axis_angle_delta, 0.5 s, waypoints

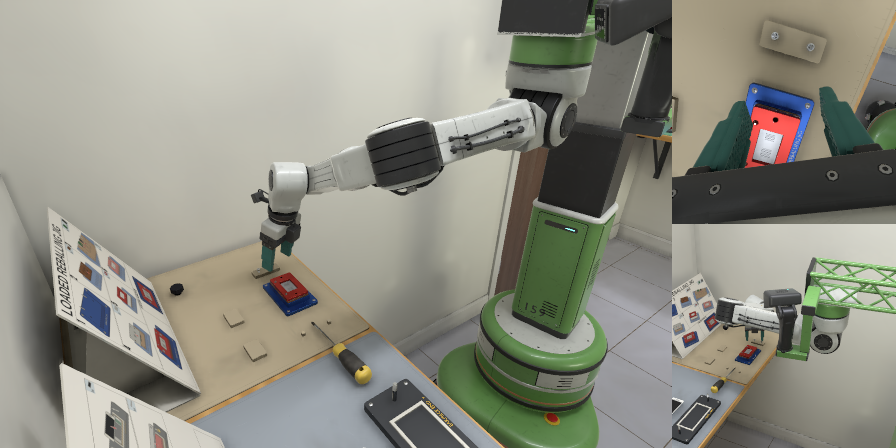R 695 -421 76, 5 -24 -97, -97 -26 2, 64. Base. Camera 1189 316 630, -61 -64 -47, -71 70 -3

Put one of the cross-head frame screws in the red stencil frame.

position: -2.1 -5.6 -1.7; rotation: 0.33 0.18 0.93 34.3; gripper: 2.6
